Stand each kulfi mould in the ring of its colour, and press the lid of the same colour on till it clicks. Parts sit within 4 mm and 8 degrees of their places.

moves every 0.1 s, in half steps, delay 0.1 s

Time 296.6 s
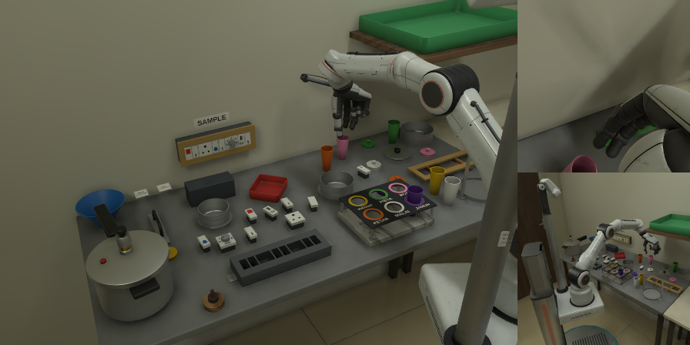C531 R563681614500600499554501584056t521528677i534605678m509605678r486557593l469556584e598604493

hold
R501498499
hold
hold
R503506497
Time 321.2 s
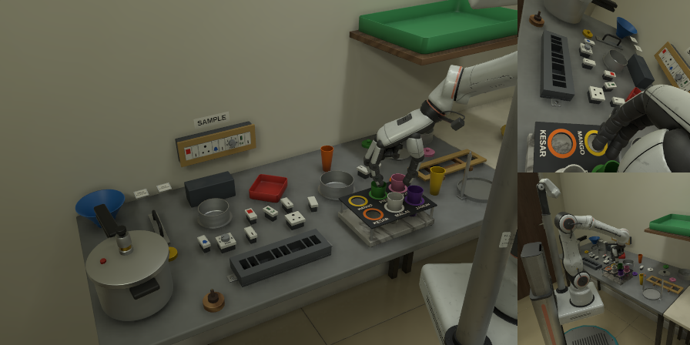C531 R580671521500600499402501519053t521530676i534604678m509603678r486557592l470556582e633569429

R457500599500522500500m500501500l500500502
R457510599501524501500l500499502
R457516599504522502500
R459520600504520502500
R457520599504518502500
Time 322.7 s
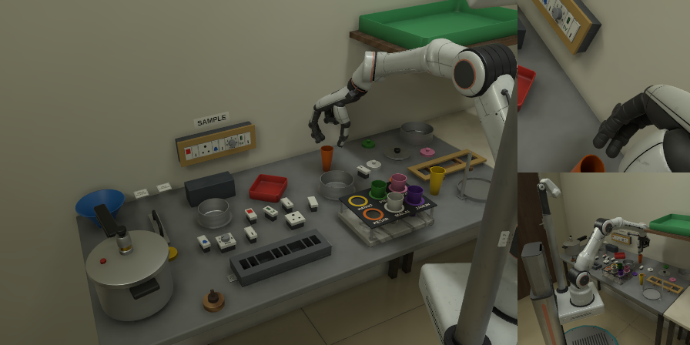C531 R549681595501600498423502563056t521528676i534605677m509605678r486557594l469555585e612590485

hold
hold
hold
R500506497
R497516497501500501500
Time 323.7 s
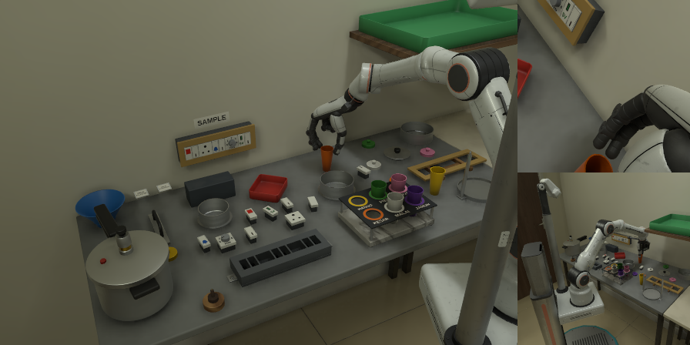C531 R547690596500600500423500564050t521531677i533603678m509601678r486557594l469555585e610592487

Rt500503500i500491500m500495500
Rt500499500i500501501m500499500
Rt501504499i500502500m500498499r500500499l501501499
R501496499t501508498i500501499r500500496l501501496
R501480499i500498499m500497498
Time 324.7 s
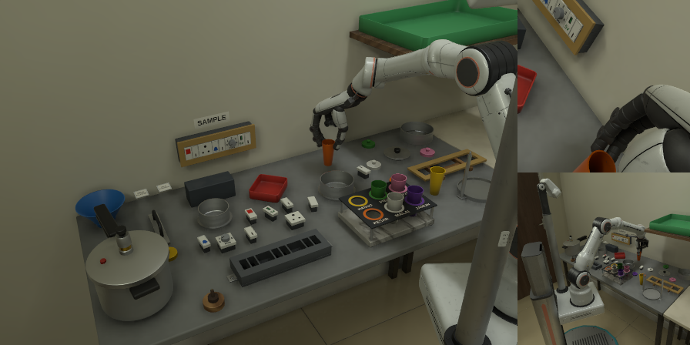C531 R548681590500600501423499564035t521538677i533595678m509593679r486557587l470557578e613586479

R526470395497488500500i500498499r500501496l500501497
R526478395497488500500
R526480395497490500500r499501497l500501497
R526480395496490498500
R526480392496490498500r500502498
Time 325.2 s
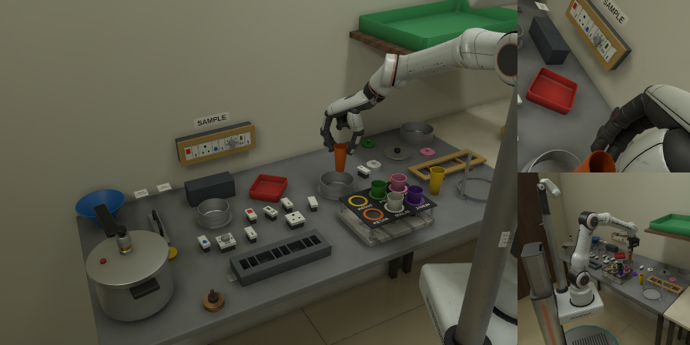C531 R555673560499600502417498556035t521538676i534595678m509593679r486558581l469559573e623572452

R526482392496490498500
R526482392497490500500
R525482394497490500500r499502499
R525482394496488498500
R526484395497488497500
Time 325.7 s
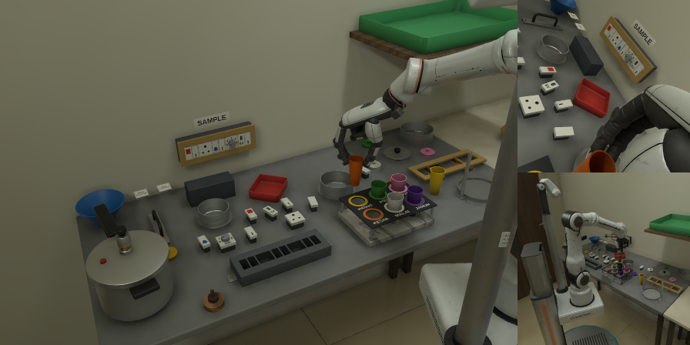C531 R560668534499600502413498549035t521538676i534595678m509593679r486560579l469559572e632569432

R526490395496490498500
R524498402496492498500
R517508427
R510516458
R504512483
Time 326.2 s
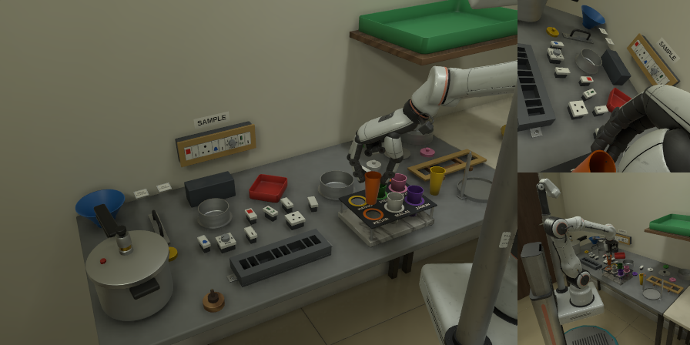C531 R566667507500600502410499543035t521538676i534595678m509593679r485561579l469559572e643572409

R502504496
hold
R503500500
R503502500
R504516504
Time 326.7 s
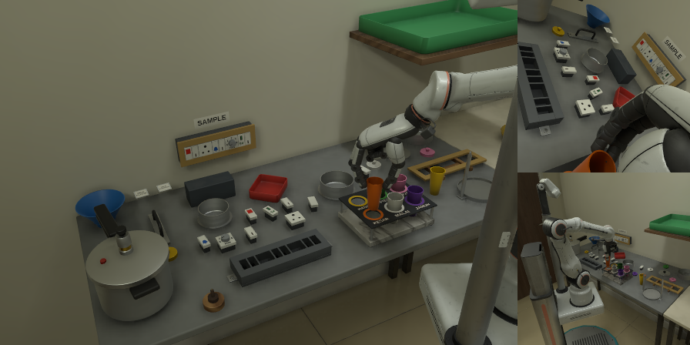C531 R566668506500600501409500542035t521538676i534595678m509593679r485561579l469559572e643572409

R505536506
R504560504
R503576500t500505499i500499500m500496498
R503564500t500502500m500499500
R503544500t500499500i500501500m500501500
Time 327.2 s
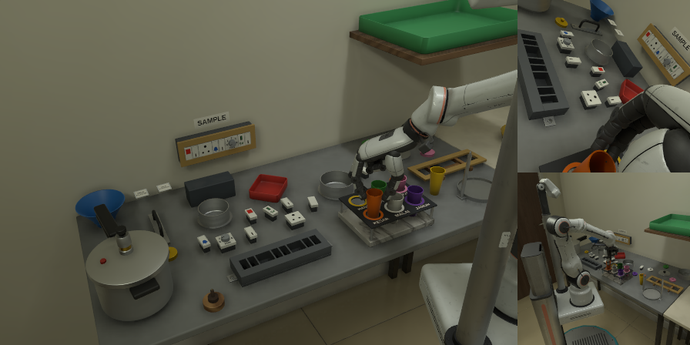C531 R567681507500600500409500542035t521538676i534595678m509593678r485561579l469559572e640570415

R501520499t500499500i500501500m500501500
R501506499t500498500i500502500m500502500
Rt500498500i500503500m500503500
Rt500495500i500506500m500507500r500499502l500499502
Ri500504500m500507499
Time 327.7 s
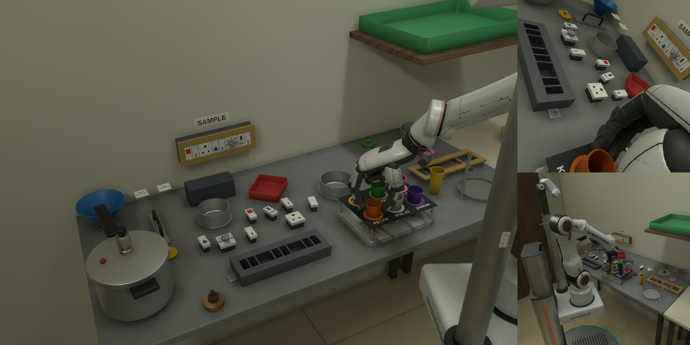C531 R567687507500600500409500542040t521535676i534597678m509596679r485561579l469559572e638570418

Rm500504499r500497508l501497507
R501498499i500501500r500498506l501498505
R501486499l502497505
R503468500r500500503l501498504
R508442506
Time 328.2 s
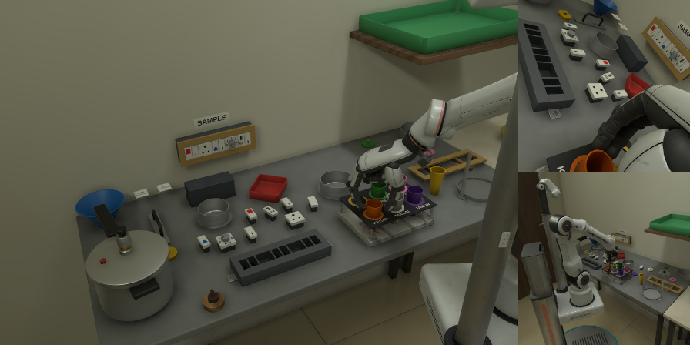C531 R567686507500600500409500542050t521531676i534602678m509602678r486558587l469556579e639570417

R519420515t500498500i500501500m500501500r500500503l501500502
R542426532500504500500t500497500i500503500m500503500r500500503l501501502
R566450548500512500500t500497500r500500503
R579478560497522500500r500500503l500501502
R588496566497528500500r500499502
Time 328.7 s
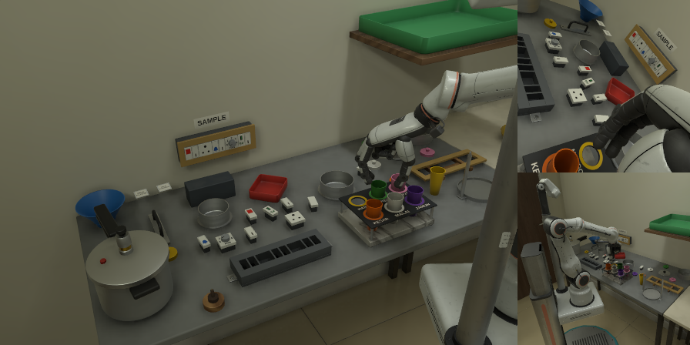C531 R575669513499600501411499546055t521529676i534605678m509605678r486558592l470555583e640571410

R590510566499526499500
R592514568500524497500
R589518568500524497500
R589518568500524497500
R590518566502526496500
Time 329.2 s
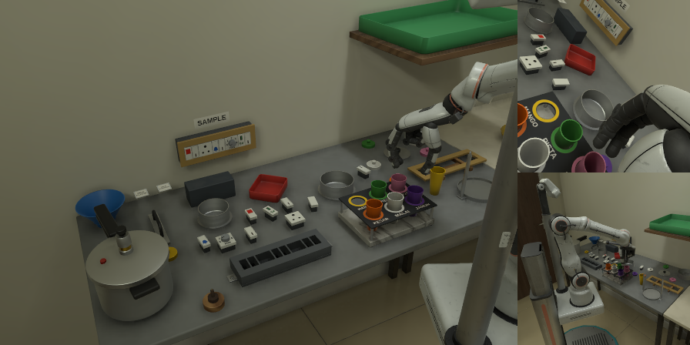C531 R599671531498600500424499565056t521528676i534605678m509605678r486557594l470555585e633570417

R588520563502530496500
R582524560500528497500
R578528559501518499500
R562530544503510497500
R540530529
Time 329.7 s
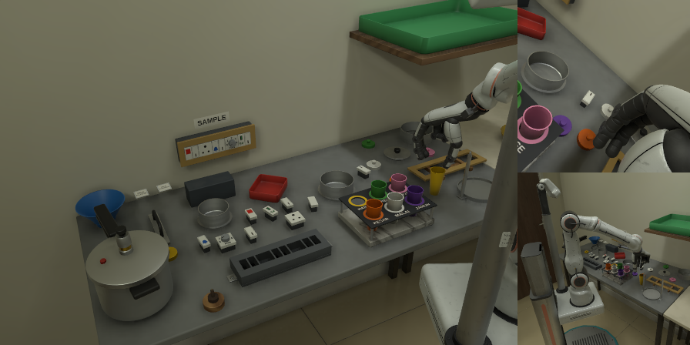C531 R621677547499600499441500581056t521528676i534605678m509605678r486557594l470555585e632569432

R519520512
R508508503
hold
hold
R497508503
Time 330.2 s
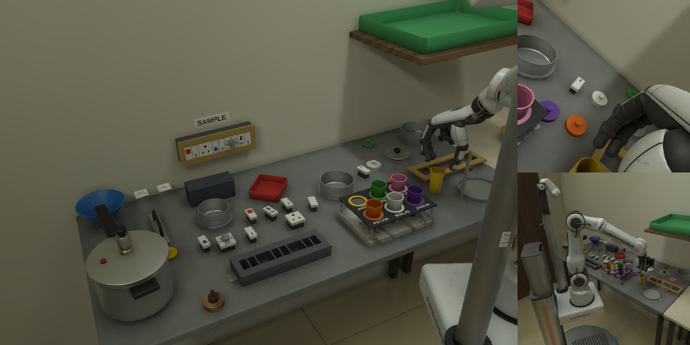C531 R627681551500600500442500582056t521528676i534605678m509605678r486557594l470555585e633569437

R496518504
R496534504
R497542503t500503500i500497500m500497500
R499538501t500508500i500492500m500492500
R500524500t500512500i500488500m500488500
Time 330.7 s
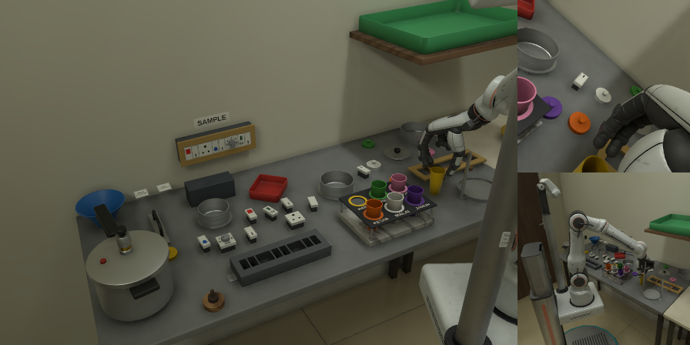C531 R626688552500600500442500582055t521529676i534604678m509605678r486557594l470555585e634569442

R500510500t500511500i500489500m500489500
Rt500501500i500499500m499499500
Rt501504499i499500499m499500499r500501497l500501497
Rt501506498m500499499r500500496l501501496
Rt501507498i499496499m500496499r500500496
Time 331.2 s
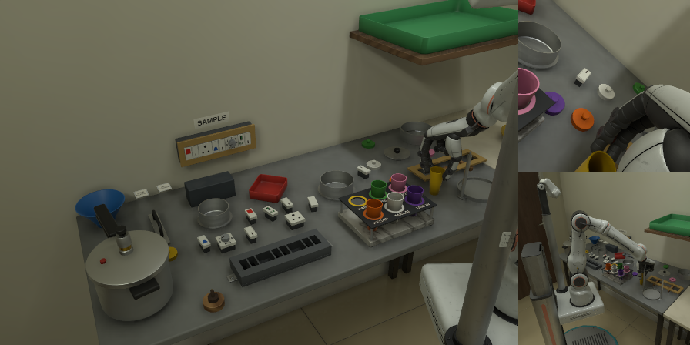C531 R626691553500600500442500582037t521537677i534595678m509595678r486557593l470556584e634570444

Rt500506499r500500496l501501496
R501490499t500505499r500500496
R501474499r500501496l501501497
R497448497t500506499r500501496l500501497
R492420494
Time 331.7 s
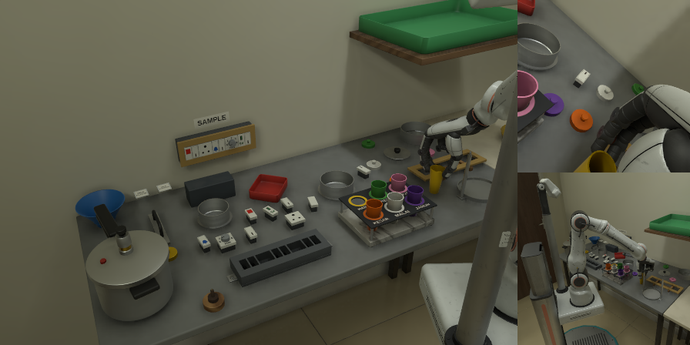C531 R626689552500600500442500582035t521538676i533594678m509594678r486557586l470557578e634569442

R479404489r500501496l500501497
R465404483
R449416474497494500500i500497500r499501497l500501497
R433432469499484501500
R421454464499476501500r499502498
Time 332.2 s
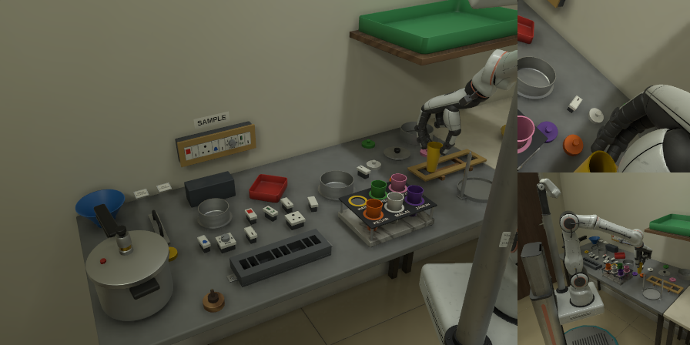C531 R616664548500600501440500580035t521538676i533594678m509594678r486559581l469559573e632569425

R411472459499472501500
R406484456499472501500
R403494453499474501500
R403498453499476501500
R403498453500476503500
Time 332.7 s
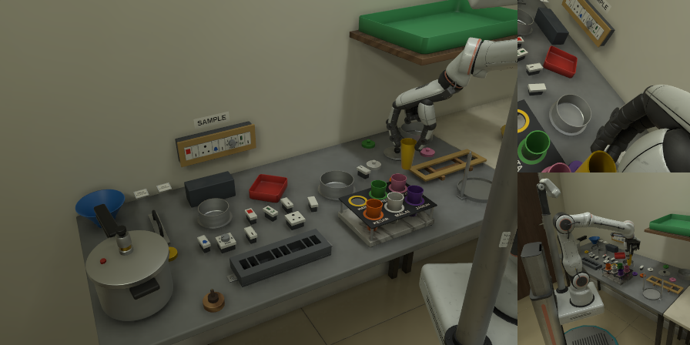C531 R591659537501600500422501563035t521538676i534594678m509594678r485560579l469560572e634569420

R407500455500474503500
R413506458498468504500
R415516461497472503500
R420530462497486503500
R433538469500494503500
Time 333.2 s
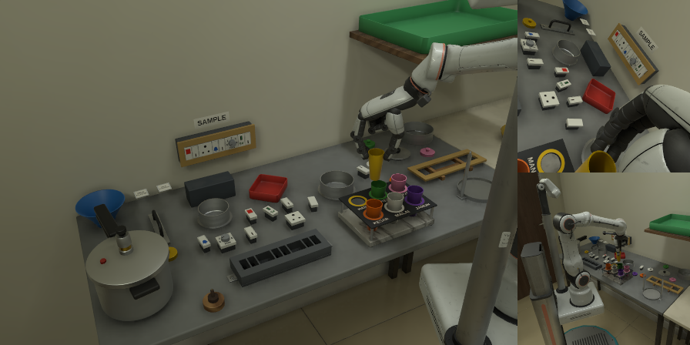C531 R569660527501600500410501544035t521538676i534594678m509594678r485560579l469560572e635569423

R464538481
R486530491
hold
hold
hold
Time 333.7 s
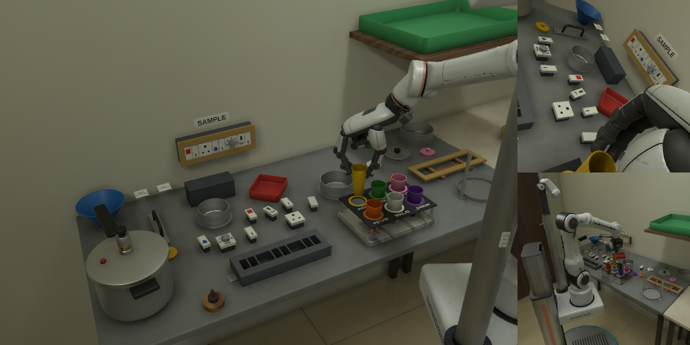C531 R559668523501600500409501542035t521538676i534594678m509594678r485560579l469560572e634569426

hold
R504518502498500504500
R506540500497500506500
R506564500
R503576500t500504499m500498499
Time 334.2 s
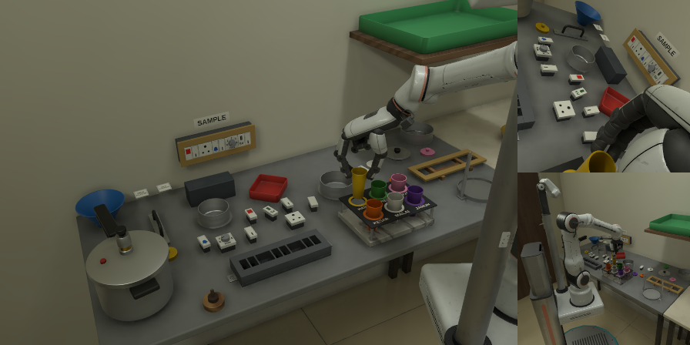C531 R559672523498600499409499542035t521538676i534594678m509594678r485560579l469560572e633569428

R501566499t500501500i500499500m500499500
R501546499t500499500i500501500m500501500
R501522499t500499500i500502500
Rt500498500i500502500m500502500
Rt500498500i500503500m500503500
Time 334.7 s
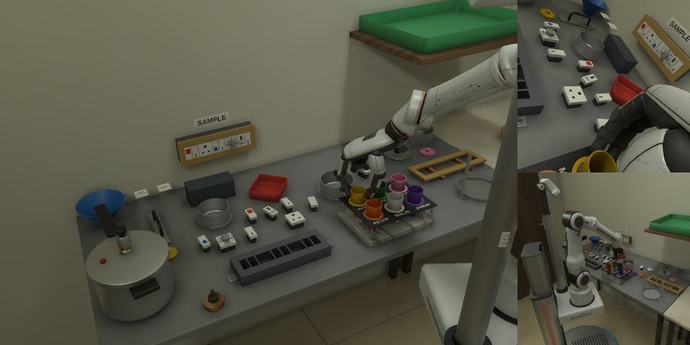C531 R559687523498600499409499542038t521537676i534596678m509596678r485560579l469560572e630569435

Rt500495500i500506500m500506500r500499502l500499502
Rr501496504
Rr500498508l501497507
R503492500r500499506l501499504
R503480500t501499500r500500504l501498507
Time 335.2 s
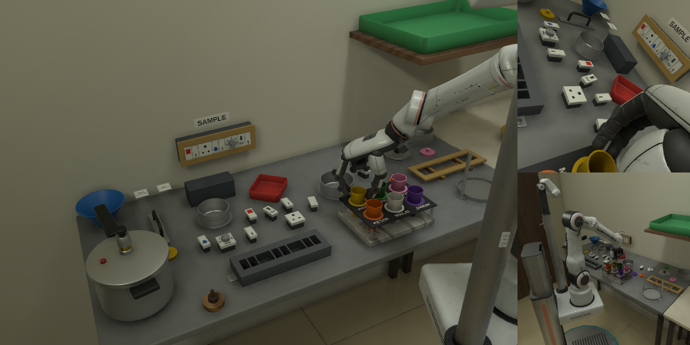C531 R559687523498600499409499542049t521532676i534602678m509602678r486557584l469558576e630569435

R503458500r500500503l501499506
R503432500r500500503l501498504
R508414506r500500503l500500502
R519408518500500500500r500500503l500500501
R534422531t500504500i500495500m500496500r500500503
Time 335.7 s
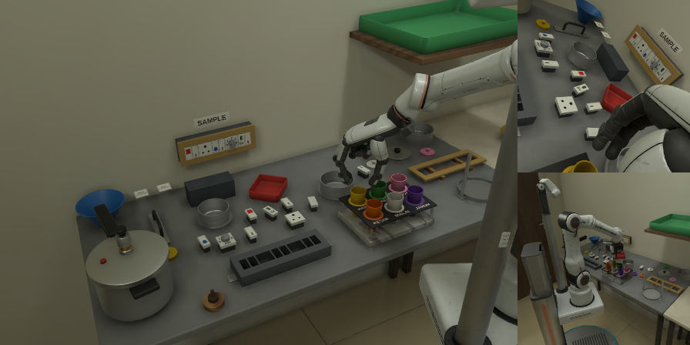C531 R560673524498600500409498542050t521531676i534602678m509602678r486557591l470555584e633569429

R553456552t500509500i500489500m500490500
R564494564499500499500t500511500i500487500m500488500
R566528567t500510500i500494500m500489500
R564546564t500508500i500494500m500495500
R562554559t500502500m500497500
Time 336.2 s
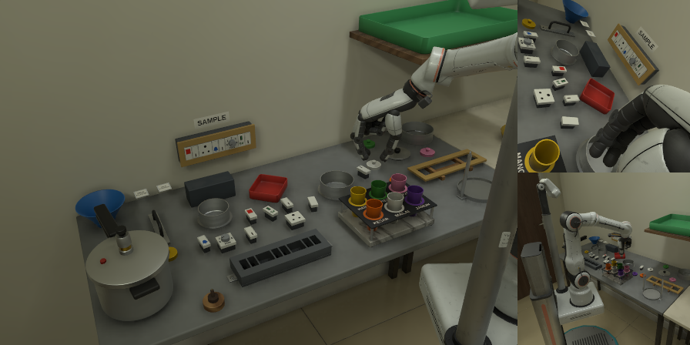C531 R574665537498600499409498542026t522542676i534590678m509589678r486557594l469555584e631569434

R561554558t500499500i500498500m500499500
R561556558503500497500t500502499i500497499m500497499r500500499l501500499
R558556558t499500500i500500499m500499500r500500501l501500500
R558556558t499500500i500499500r500500501
R558554558t500503499i499498499m500499499r500501498l500500499
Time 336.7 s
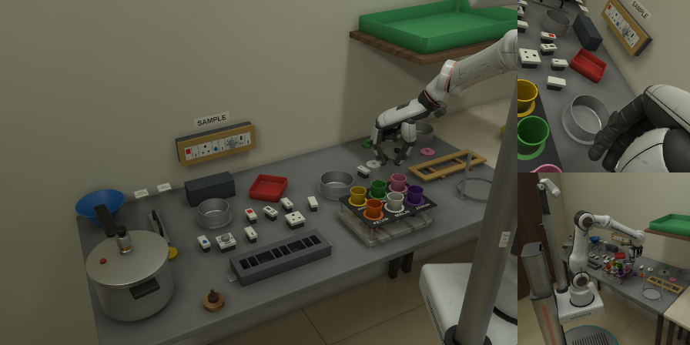C531 R590681553498600499409499542018t521546676i534585678m509585678r486557593l470555584e630571452

R557552556t501506498i499497499m500497498r500500496l501500496
R552546548503502497500r500500496l501501496
R537532534t500503500i500499500m500499500r500500496l501501496
R520518519r500500496l501501496
R510506508r500500496l500501497
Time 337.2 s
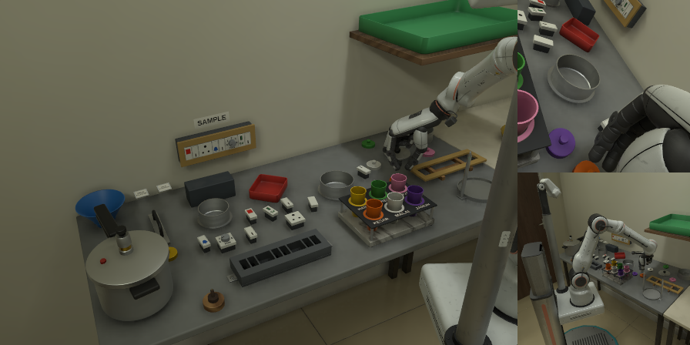C531 R604694567499600499409500542011t522551675i533583677m509583676r486557589l470556580e633577469

Rt500496501i501503501m500503501r500500503l500499506
Rr500499505
Rt500496501
Rr499500503l500500502
hold
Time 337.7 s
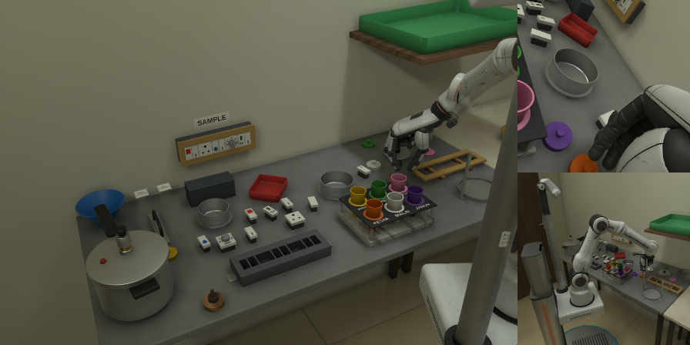C531 R605695568500600500409500542017t522547676i534585678m509586677r486556592l470555584e634578470

R499496496r500501502
hold
hold
hold
R496508501
R488520505
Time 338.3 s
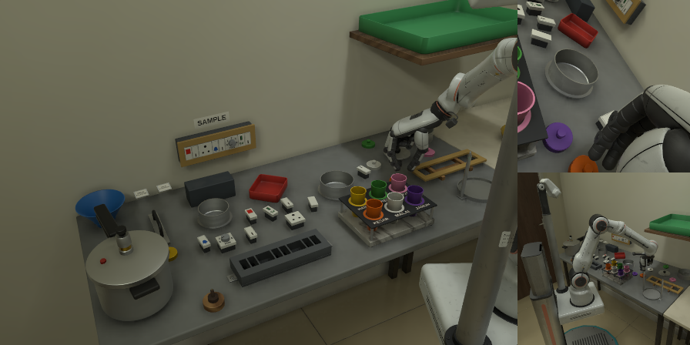C531 R605695568500600500409500542018t522547676i534585678m509586677r486557594l470556585e633578470

R484534506
R486542505t500502500i500498500m500498500
R491536502t500504500i500495500m500496500
R499524499
R501510499t500503500i500495500m500496500
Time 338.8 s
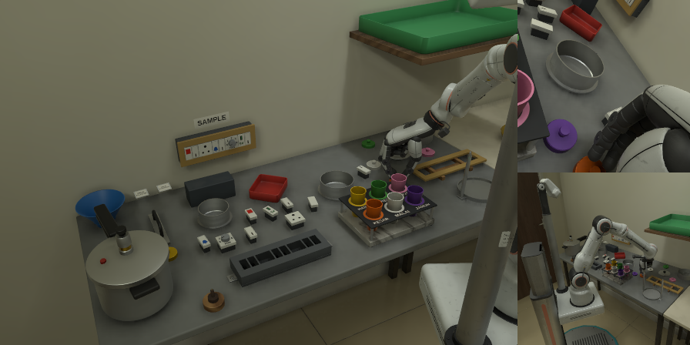C531 R602704570500600499409500542014t522549676i534583678m509584678r486557594l470556585e633581476

Rt500503500i500495500m500496500
Ri500495500m500496500
Rt499504500i500494500m500496500
Rt499500500i499499499m500496500
Rt500503499i499498499m500500499l500500499
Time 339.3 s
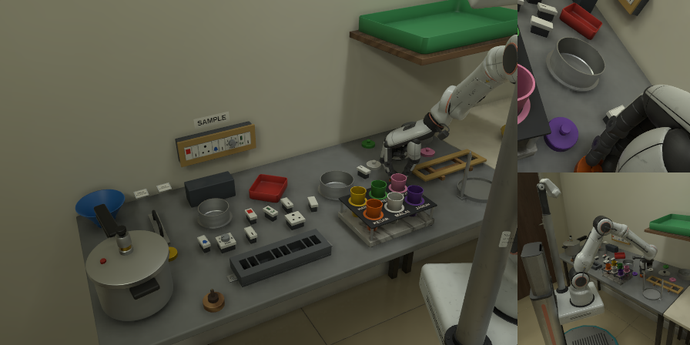C531 R602704570500600500409500542005t522551677i534577679m509578678r486557594l470556585e633581476

Rt500508497i499496498m500499498r500500497l500500497
Rt501512497i499494498m500497498r500500496l501500496
R502500496m500496498r500500496l501501496
R502486496m500495498r500500496l501501496
R499466496i498494498r500500496l501501496
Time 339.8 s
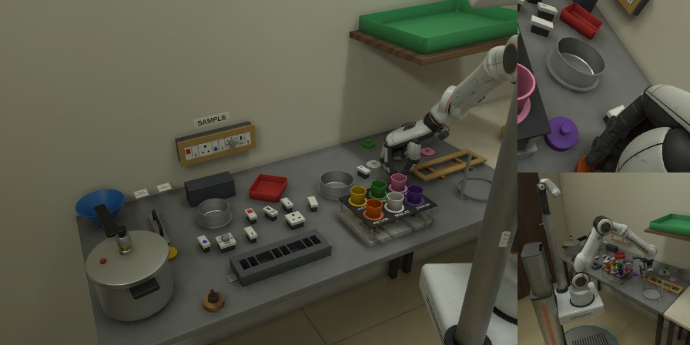C531 R602705570500600500409500542002t522554676i534576678m509578677r486557590l470556581e633581476

R496434490r499501496l501501497
R491412478m499495498r499501496l500501497
R482408462
R473416446499498499500r500501496l500501497
R465426432
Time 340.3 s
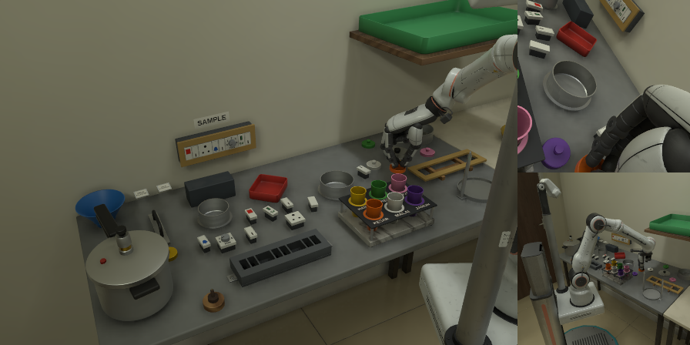C531 R599688565500600501409499542002t522554676i534576678m509577677r486558584l470558576e632575464

R461438422r500502498l500501498
R457450415
R454458412r499502499l500501499
R453462410
R453464410
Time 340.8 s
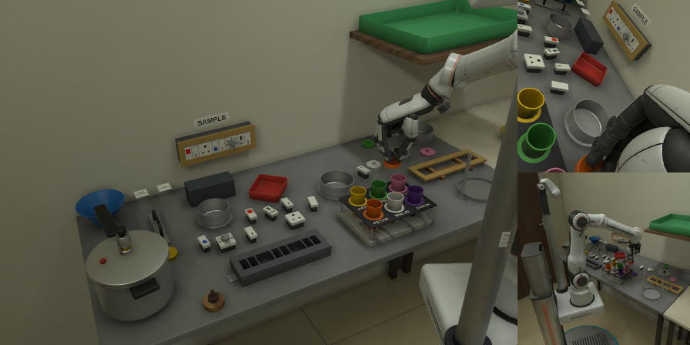C531 R587671543500600501409500542002t522554676i534576678m508577677r486560580l469560573e632569435

R455466409
R455468409
R455476409
R453488410
R457516417
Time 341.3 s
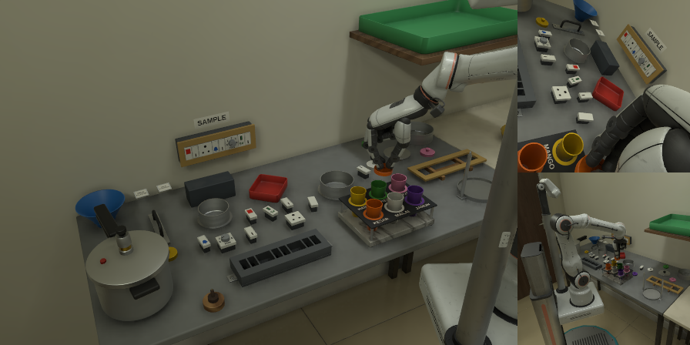C531 R575664521500600501409500542002t522554676i534576678m508577677r485560580l469560572e637570417

R465542432
R479548459
R494538484
R500522497
hold
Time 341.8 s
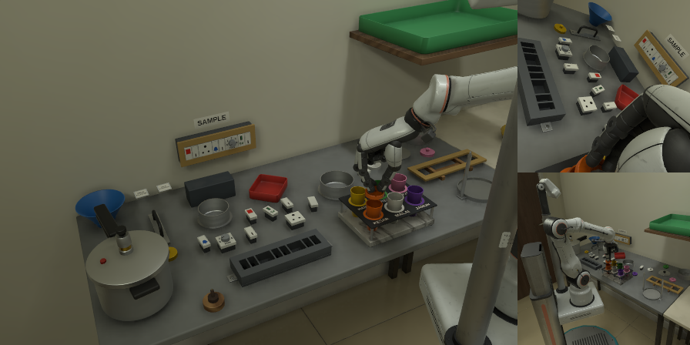C531 R567672507500600500409500542002t522554676i534576678m508577677r485560580l469560572e642572411

hold
hold
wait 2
R501500501
R503500503
hold
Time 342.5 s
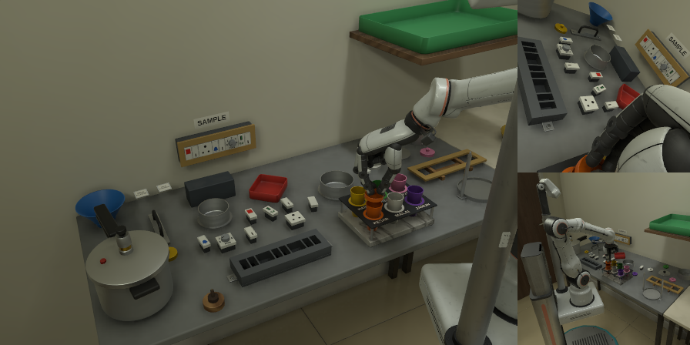C531 R567673507500600500409500542002t522554676i534576678m508577677r485560580l469560572e642571411

hold
hold
R502510496
R503522494
R504526496
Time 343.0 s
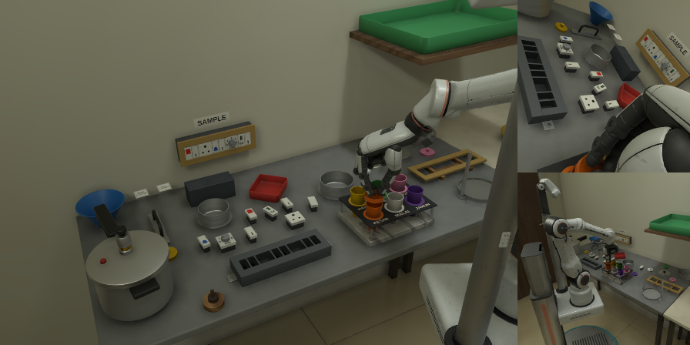C531 R567675506500600500409500542002t522554676i534576678m508577677r485560580l469560572e642571411

R501524499
R501526499t500510496r500501499
R501526499
R501528499
R504536499
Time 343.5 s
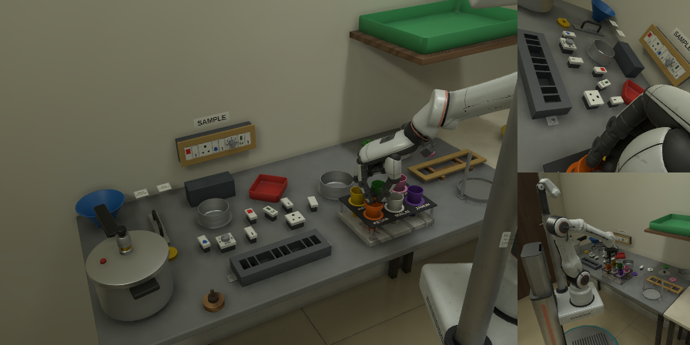C531 R567680506499600500409499542001t522553676i534575678m508576676r486561580l469560572e641571414

R504536499
R504534499
R504524499
R504512499
R503490497
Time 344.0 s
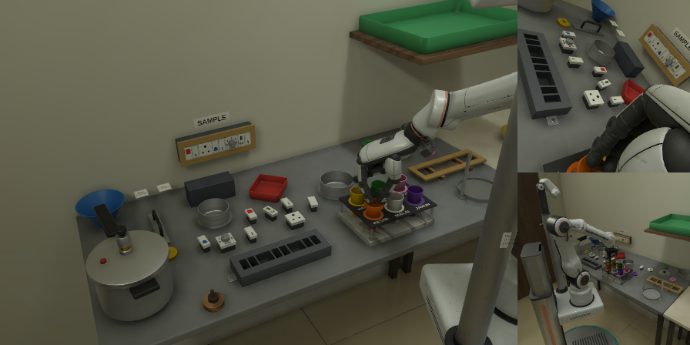C531 R567680506499600500409500542001t522553676i534575678m508576676r486561579l469560572e640571414

R503468497
R501458501
R501464501t500507499i499495499m500498500
R501482499m500497499
hold
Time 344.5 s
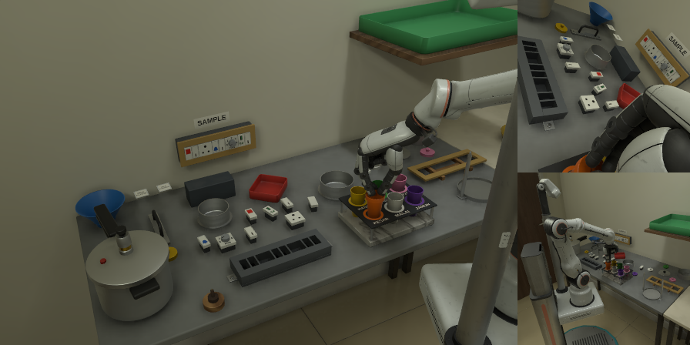C531 R567673506500600500409500542002t522553676i534575678m508576677r486561579l469560572e642572411

hold
R501500501
R501502501
R500514503
R500528503t501506498i499497498m500498499
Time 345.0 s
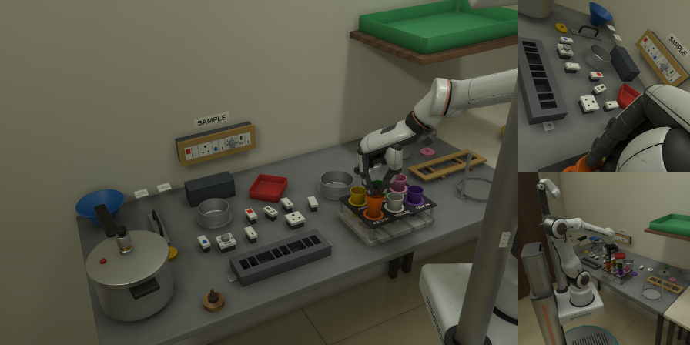C531 R567673506500600500409500542002t522553677i534575678m508576677r486561579l469560572e642572411

R501534501t500502500i500499500m500499500
R501528501t500499500i500501500m500501500
R501516501t500499500i500501500m500501500
Rt500498500i500502500m500502500
Rt500497500i500503500m500503500
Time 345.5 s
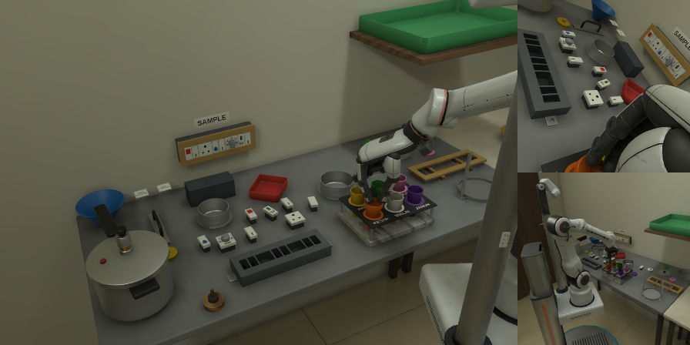C531 R567680507500600500409500542004t522552677i534576678m508577677r486561579l469560572e640570414

R501502499t500494500i501509501m500507500r500499502l500499502
Rt500492500i500512501m500509501l500500504
Rt500492500i500512500r500497508l501498505
Rt500498500i499509499m501502500r500498506l502497508
R503494500t500503500l501497506
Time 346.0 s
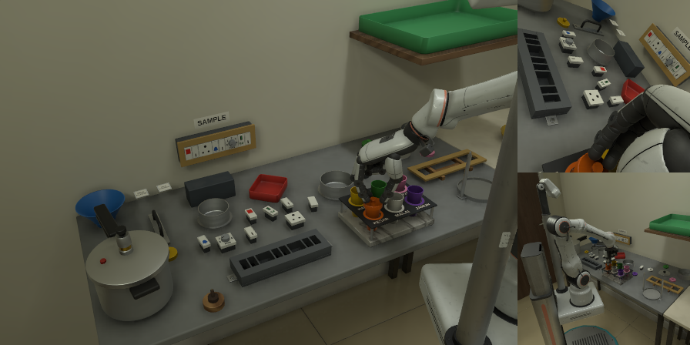C531 R567680507500600500409500542024t522543677i534589678m509587678r486558587l469557579e640571414

R503478500i499501500m500499500r500500503l500500502
R494458500i500496500r500500503l500500503
R472440496r500500503
R445436493i501497500r500500503
R418456491r500500503l501499501
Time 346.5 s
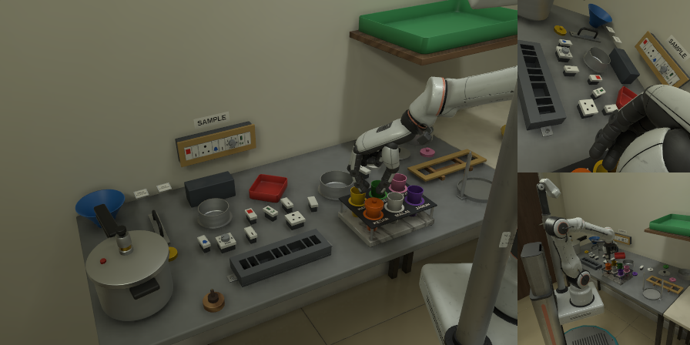C531 R562670506500600500409500542019t522547677i533587677m509586678r486558591l469556584e642571412

R401486487
R394508485i500499500r500499502
R394518485
R396524487
R396524487500502503500
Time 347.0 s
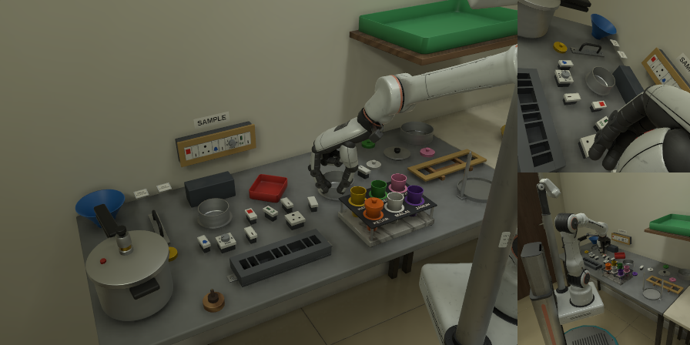C531 R535669503501600500409501542018t522547677i534586678m509586678r486557594l470555585e638569425

R397526485
R397524485
R396524487
R399524487
R396526487
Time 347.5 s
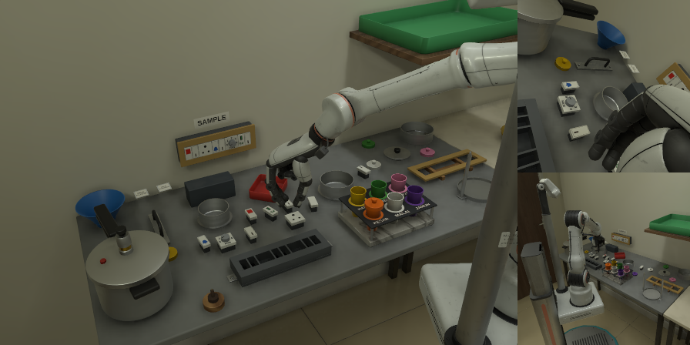C531 R506676500501600499409502542018t522547677i534586678m509586678r486557594l470555585e620570439

R396526487
R394526488
R396526487
R399524487
R396524487
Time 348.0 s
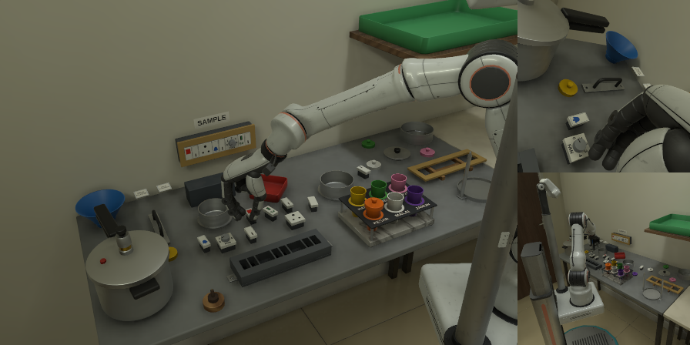C531 R474683496501600499409501542018t522547677i534586678m509586678r486557594l470555585e593579448

R396526487
R397526488
R397526488
R396524490
R397526488
